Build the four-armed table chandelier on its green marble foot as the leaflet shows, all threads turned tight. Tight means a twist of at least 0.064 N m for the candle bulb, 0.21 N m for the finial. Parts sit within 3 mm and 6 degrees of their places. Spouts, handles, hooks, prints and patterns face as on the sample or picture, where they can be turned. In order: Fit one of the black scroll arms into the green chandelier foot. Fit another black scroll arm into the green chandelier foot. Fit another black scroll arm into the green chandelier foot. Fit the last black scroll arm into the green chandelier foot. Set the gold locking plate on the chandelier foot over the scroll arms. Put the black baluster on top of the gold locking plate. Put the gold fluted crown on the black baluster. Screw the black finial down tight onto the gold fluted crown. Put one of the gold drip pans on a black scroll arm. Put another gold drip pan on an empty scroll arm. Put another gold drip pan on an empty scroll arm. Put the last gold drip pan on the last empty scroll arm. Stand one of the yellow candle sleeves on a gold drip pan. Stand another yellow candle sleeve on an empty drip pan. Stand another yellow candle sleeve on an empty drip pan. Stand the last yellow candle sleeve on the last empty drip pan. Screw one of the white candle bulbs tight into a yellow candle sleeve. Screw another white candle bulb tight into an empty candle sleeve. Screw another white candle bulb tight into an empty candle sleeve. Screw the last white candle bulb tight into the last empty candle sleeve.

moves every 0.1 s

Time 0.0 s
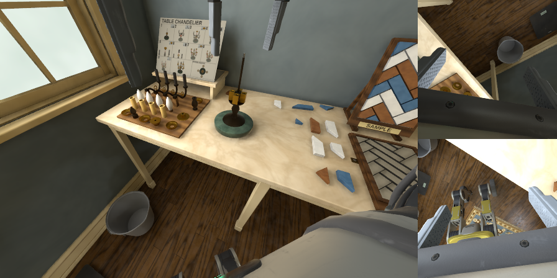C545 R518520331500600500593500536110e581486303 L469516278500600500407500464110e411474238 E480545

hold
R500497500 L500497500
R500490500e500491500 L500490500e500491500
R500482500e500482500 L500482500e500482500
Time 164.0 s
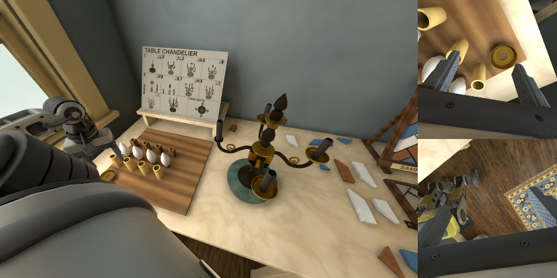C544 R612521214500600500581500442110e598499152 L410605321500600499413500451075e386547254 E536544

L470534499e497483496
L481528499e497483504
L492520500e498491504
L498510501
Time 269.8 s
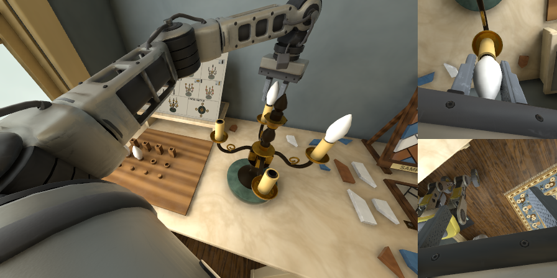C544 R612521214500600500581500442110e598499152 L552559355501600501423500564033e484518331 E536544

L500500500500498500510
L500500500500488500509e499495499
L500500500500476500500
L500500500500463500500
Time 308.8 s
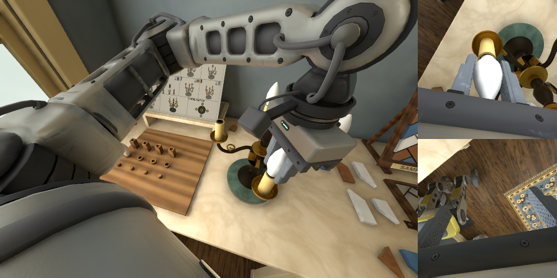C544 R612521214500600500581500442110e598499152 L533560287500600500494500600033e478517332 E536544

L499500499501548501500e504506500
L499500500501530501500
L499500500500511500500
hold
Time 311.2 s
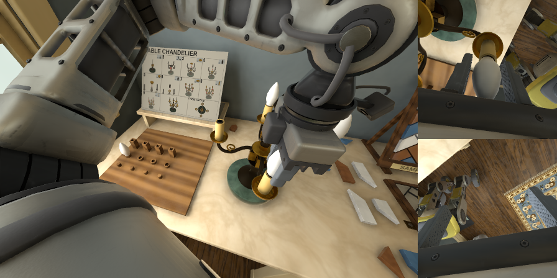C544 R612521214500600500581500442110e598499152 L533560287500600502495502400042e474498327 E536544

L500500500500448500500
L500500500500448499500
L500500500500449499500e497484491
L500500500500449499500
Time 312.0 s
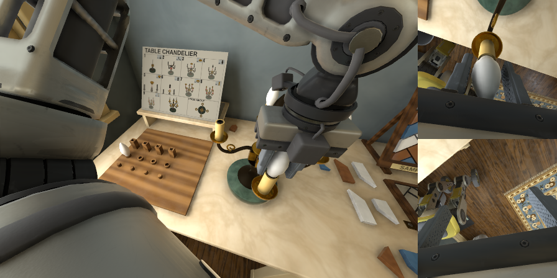C544 R612521214500600500581500442110e598499152 L533560287499600501600501496042e472485319 E536544

L500499500500452499500
L500499500500471500500
L501500500500490500500
hold
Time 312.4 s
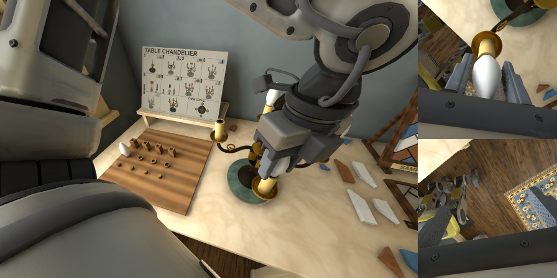C544 R612521214500600500581500442110e598499152 L534560287500600501595500532042e472480314 E536544

hold
L499500500500512500486
L499500500500526500500
L500500500500539501500
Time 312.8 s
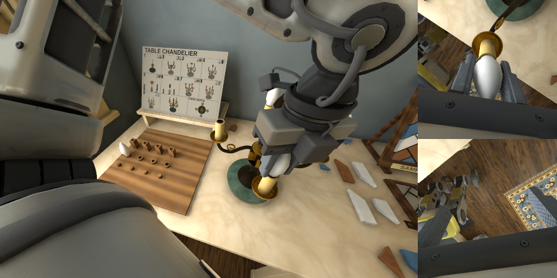C544 R612521214500600500581500442110e598499152 L533559287500600501600500506033e472482316 E536544

L501500500500548501500
L501500500500552501500
L501500500500554501494e502514511
L501500500500554501500
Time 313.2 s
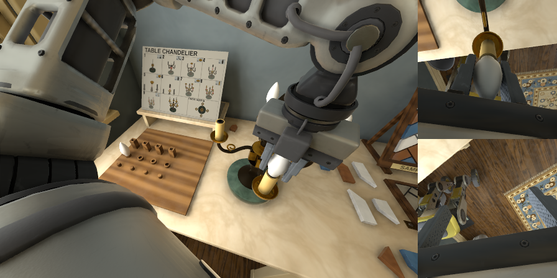C544 R612521214500600500581500442110e598499152 L533560287500600501573501432033e473489322 E536544

L501500500500553501500
L501500500500553501500
L501500500500554501500e503514508
L501500500500554501500
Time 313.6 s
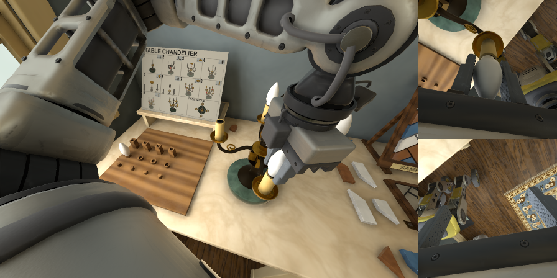C544 R612521214500600500581500442110e598499152 L533560287500600501501501400033e474496326 E536544

L501500500500554500500
L501500499500554500500
L501500499500553501500e504511504
L501500499500553501500
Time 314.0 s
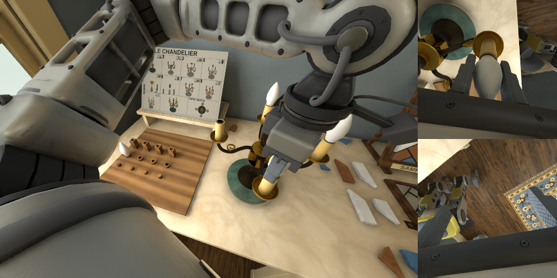C544 R612521214500600500581500442110e598499152 L533560287500600501428501431033e475502329 E536544

L501500499500554500500
L500500499500554500500
L500500499500554501500e504511503
L500500499500554501500
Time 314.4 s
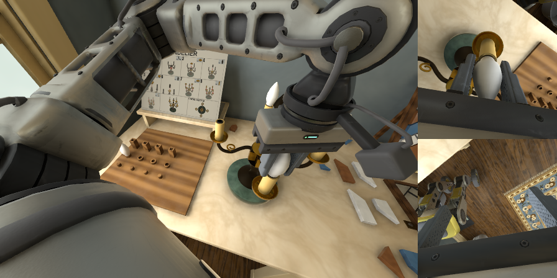C544 R612521214500600500581500442110e598499152 L533560287500600501400500505034e476508331 E536544

L500500500500551501504
L501500500500532500500
L501500500500512500500
hold
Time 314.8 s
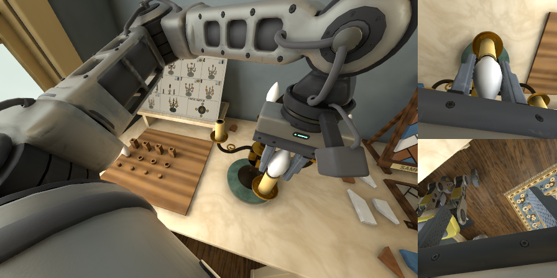C544 R612521214500600500581500442110e598499152 L533560287500600501409500542033e477512332 E536544

hold
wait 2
L501500500500501500518
hold
hold
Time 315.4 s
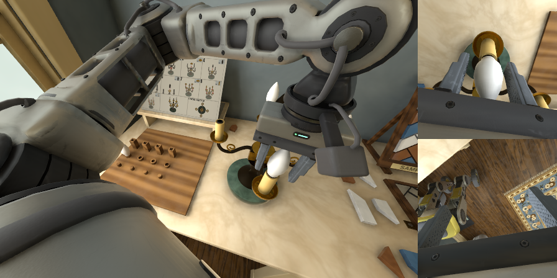C544 R612521214500600500581500442110e598499152 L534560287500600501410500543051e477512332 E536544

hold
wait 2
L500495500
L499489500
L500485500
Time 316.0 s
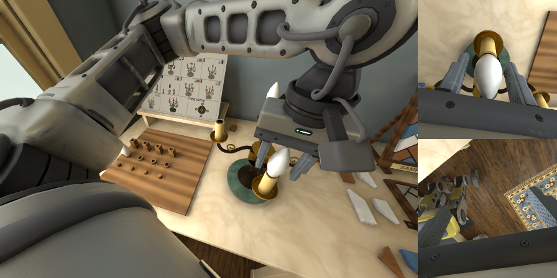C544 R612521214500600500581500442110e598499152 L533558287500600501410500543051e477511331 E536544

L500485500e498489497
L500485500
L500484500
L500484500
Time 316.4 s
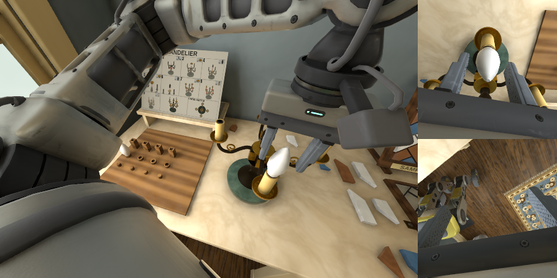C544 R612521214500600500581500442110e598499152 L534551287500600501410500543051e477506330 E536544

L500485500
L499483500
L496481501500499500500
L487479507500495500500
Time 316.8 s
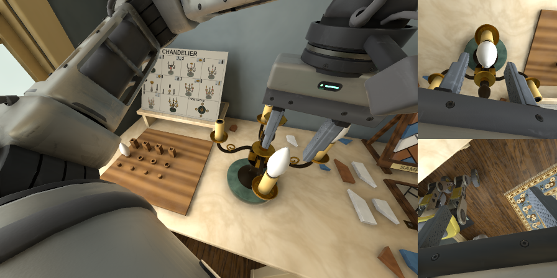C544 R612521214500600500581500442110e598499152 L533543287500600501409500542051e476503329 E536544

L476481513500489500500e469486500
L463492519500480500500e451487501
L455503523500472500500e443499503
L453511524500467500500e442510503
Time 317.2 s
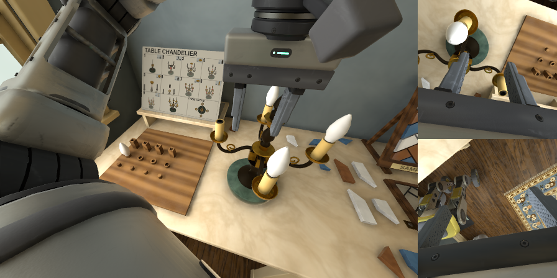C544 R612521214500600500581500442110e598499152 L518539295500600501401500515051e456500329 E536544

L455515524500465501500e445515500
L459517522500464501500e449516496
L461518520500464500500
L463518519500464500500
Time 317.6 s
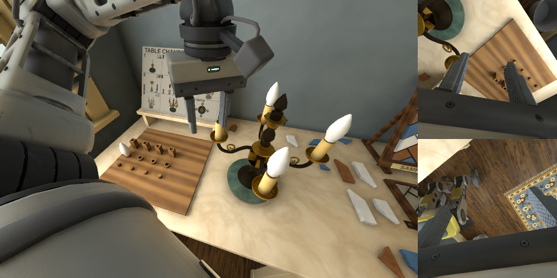C544 R612521214500600500581500442110e598499152 L499546304500600501408500461051e432507327 E536544

L465519518500464501500
L467519517500464501500
L467518517500464500500
L467517517500464500500
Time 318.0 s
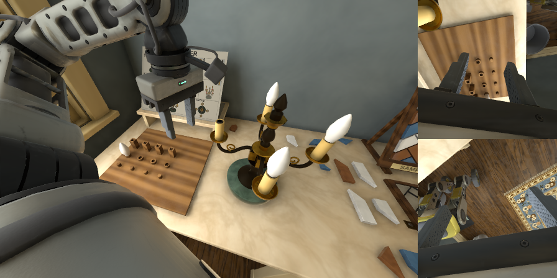C544 R612521214500600500581500442110e598499152 L483555312500600500443500418051e414519321 E536544

L467517517500464500500
L468517517500464501500
L468517516500465501500
L468517516501465500500
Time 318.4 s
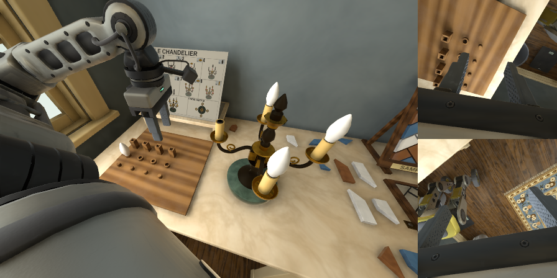C544 R612521214500600500581500442110e598499152 L469562319499600499495499400051e401530309 E536544

L468517516501464500500
L468517517500464500500
L467517517500464500500e485517472
L467517517500465501500
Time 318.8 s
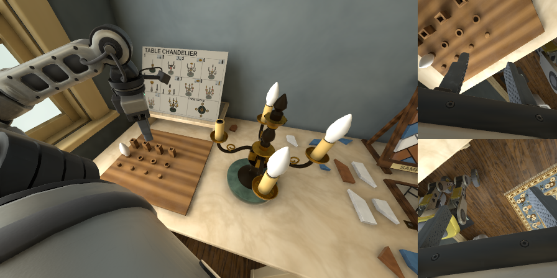C544 R612521214500600500581500442110e598499152 L454570326500600499549499413051e392537296 E536544

L467518517500465501500
L466519518501464500500e490499475
L465519518501464500500
L463520518500465500500
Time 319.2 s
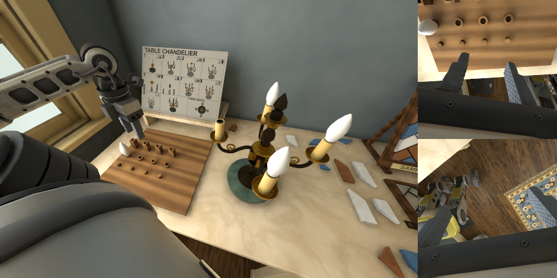C544 R612521214500600500581500442110e598499152 L439578334500600499588499452051e388539285 E536544

L462522519500465500500
L461524520501465501500e497503488
L460525521501465501500e499505493
L460526521500468500500
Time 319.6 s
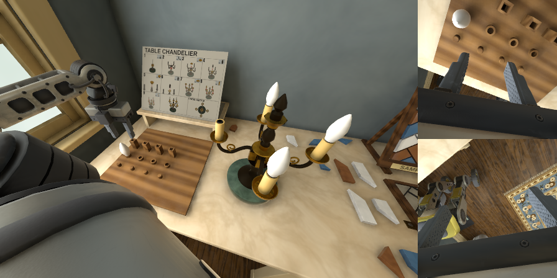C544 R612521214500600500581500442110e598499152 L421589343500600500600500505051e387540279 E536544

L462527519500473500500
L473523514501483501500
L485516509501492501500
L494508504
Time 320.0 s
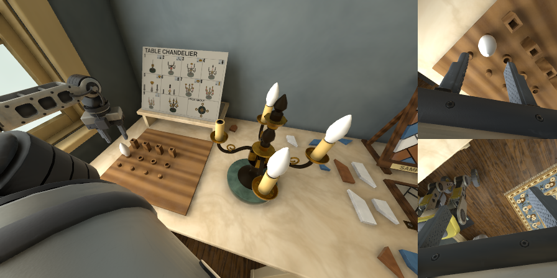C544 R612521214500600500581500442110e598500152 L408599349500600500594500533051e387540280 E536544

hold
L501500500500500500500
hold
L500501500
L501506500
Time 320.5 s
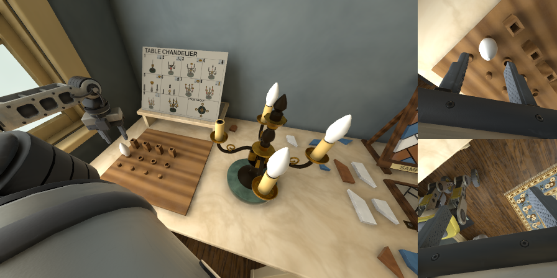C544 R612521214500600500581500442110e598500152 L408600349500600500594500534051e387540280 E536544

L501512500
L501519500e501505502
L501524500
L501526500
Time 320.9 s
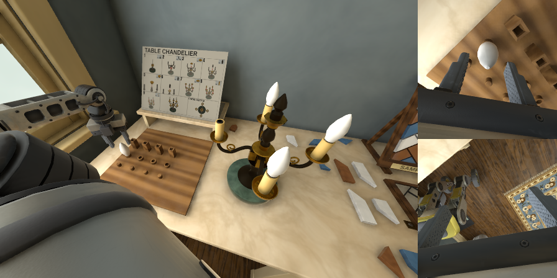C544 R612521214500600500581500442110e598499152 L409608349500600500594500534051e387540281 E536544

L500526500
L500524500
L500521500
L500516500
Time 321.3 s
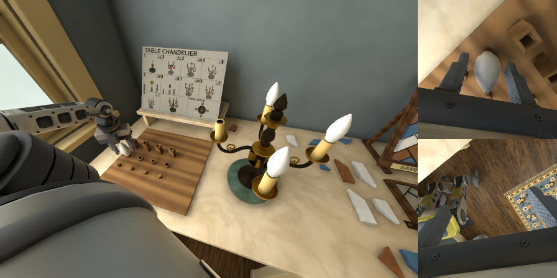C544 R612521214500600500581500442110e598499152 L409619349500600500594500534051e388540284 E536544

L500510500
L500505500
hold
hold
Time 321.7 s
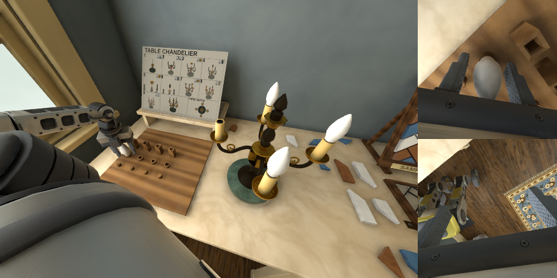C544 R612521214500600500581500442110e598499152 L409622349500600500594500534051e388539285 E536544

hold
L500500500501500500477
hold
hold
hold
hold
L500500500500500500495
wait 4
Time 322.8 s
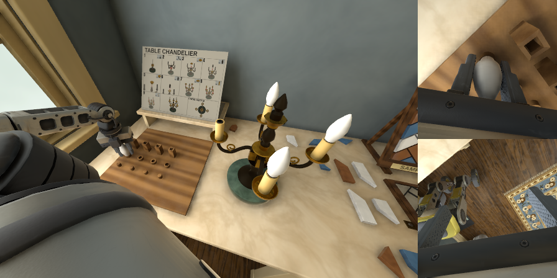C544 R612521214500600500581500442110e598499152 L408622349500600501594500534033e388539285 E536544

L500494500e499503496
L500488500e499503496
L500486500e499502496
L501484499
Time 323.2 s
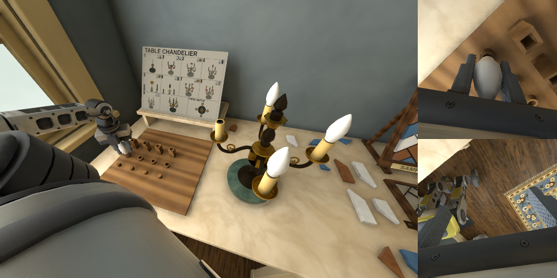C544 R612521214500600500581500442110e598499152 L409618349500600501594500534033e388540283 E536544

L507479499
L514473497499499500500
L524468495499497500500
L533465493500494500500e501500503
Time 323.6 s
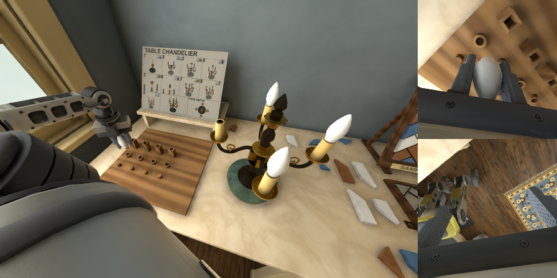C544 R612521214500600500581500442110e598499152 L415606348500600500593500536033e387539282 E536544

L539464492500492500500e502500507
L541465492500491499500e505499514
L541466492499490499500e507498519
L541466492499490500500
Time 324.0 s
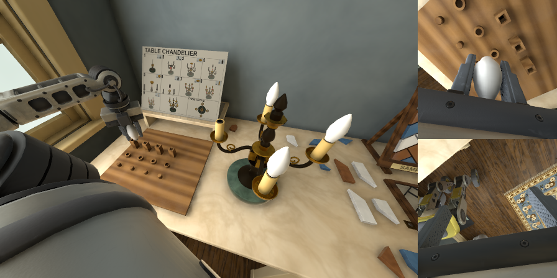C544 R612521214500600500581500442110e598499152 L430592345500600501589499546033e389539287 E536544

L542467492500489500500
L542467491500489500500
L542466491499489499500
L541466492499488499500
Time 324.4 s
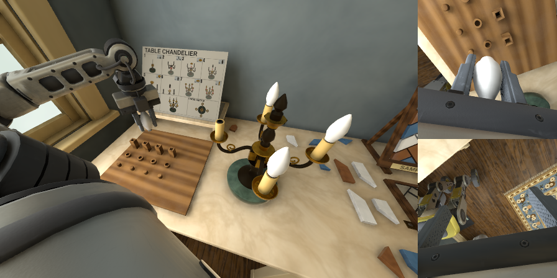C544 R612521214500600500581500442110e598499152 L451575341500600501579500562033e394535299 E536544

L541466492500487500500
L541466492500488500500
L541466492499488500500
L541466492499488499500
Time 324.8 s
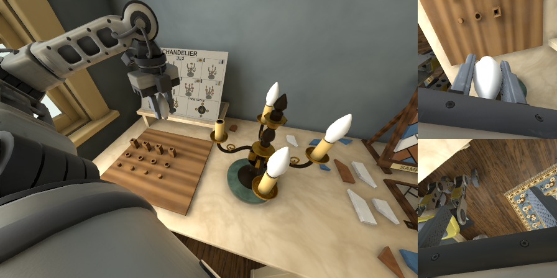C544 R612521214500600500581500442110e598499152 L469559338500600500566500575033e405527314 E536544

L542468491500489499500e534473525
L544471491500489500500e537472523
L547476491500490500500e541474521
L549484490500491499500
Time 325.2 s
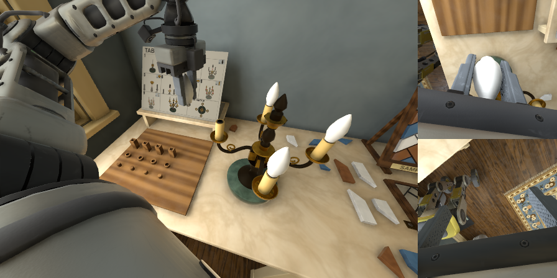C544 R612521214500600500581500442110e598499152 L489546334499600500553500585033e422516325 E536544

L549495490500492499500
L546506491500493500500e537481509
L531514494500495500500e523487504
L514515498
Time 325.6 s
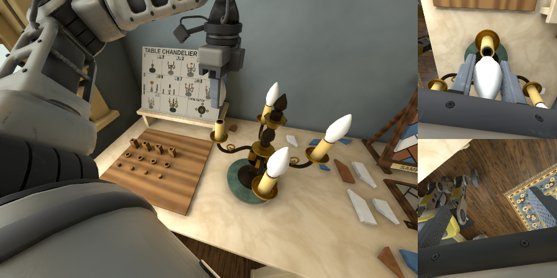C544 R612521214500600500581500442110e598499152 L508548330499600500543500590033e438508330 E536544

L504511500
hold
hold
hold
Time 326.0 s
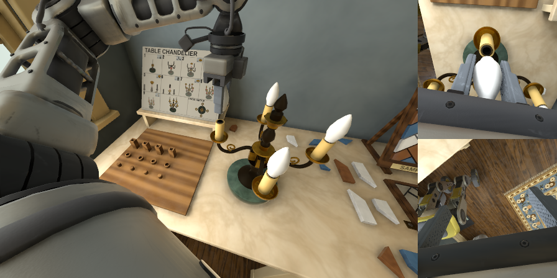C544 R612521214500600500581500442110e598499152 L509551330500600500543500590033e438509330 E536544

L499505500
L498510500
L499514500
L499514500
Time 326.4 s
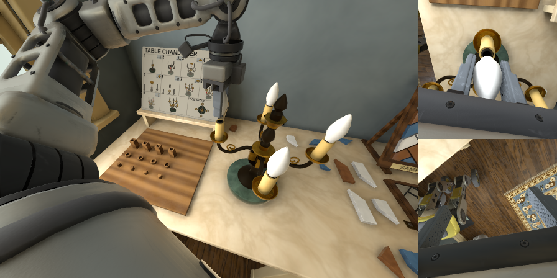C544 R612521214500600500581500442110e598499152 L509553330500600500543500590033e438510330 E536544

L499511500
L500507500
L500504500
hold
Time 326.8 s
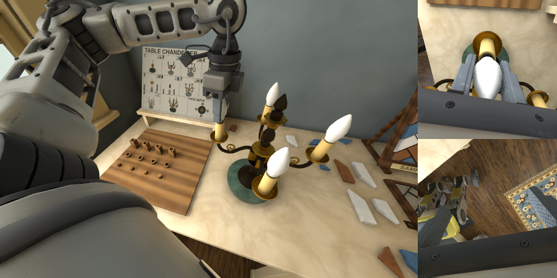C544 R612521214500600500581500442110e598499152 L509558330500600500543500590033e437512331 E536544

hold
hold
hold
L500500500500522500500
L500500500500544500500
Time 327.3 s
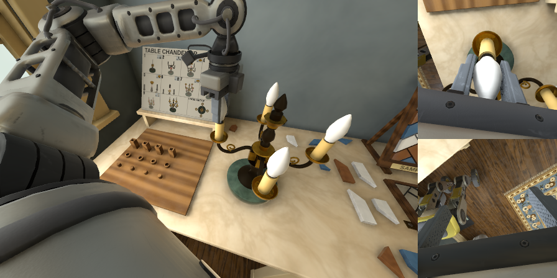C544 R612521214500600500581500442110e598499152 L509558330500600500563500578033e437512331 E536544

L500500500500551500500
L500500500500551500500e500501500
L499500500500550500500
L499500500500550500500
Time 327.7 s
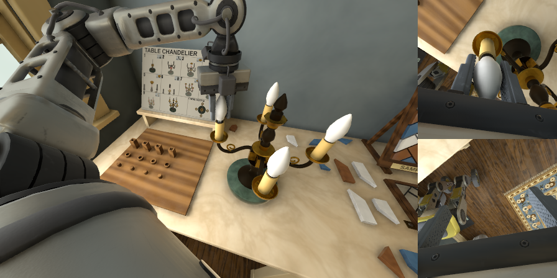C544 R612521214500600500581500442110e598499152 L509558330500600500599500512033e437514331 E536544

L500500500500551500500
L500500500500551500500
L500500500500551500500
L499500500501551500500e500501500
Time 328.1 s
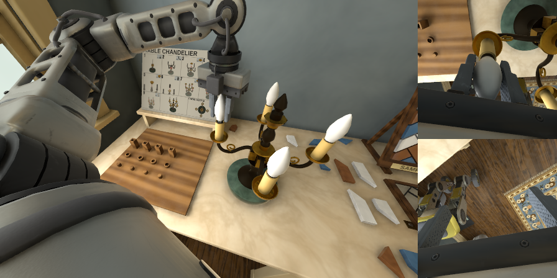C544 R612521214500600500581500442110e598499152 L509558330500600500584500446033e438516332 E536544

L499500500501551500500
L499500500500550501500
L499500500500550501500
L500500500501551500500
